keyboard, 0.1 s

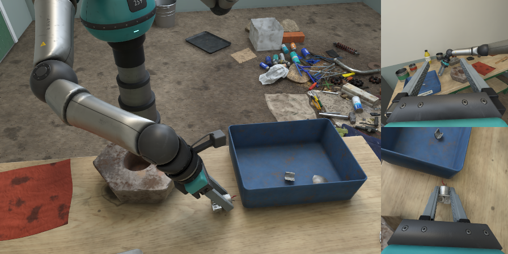R 60 557 390, 54 84 9, 24 -5 -97, 27. L 79 237 756, -26 7 -96, -97 0 26, 80. Camera 1436, -2 66 75, 100 3 0

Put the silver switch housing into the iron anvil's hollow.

R> a16 r9 w7 e1 j3 x6
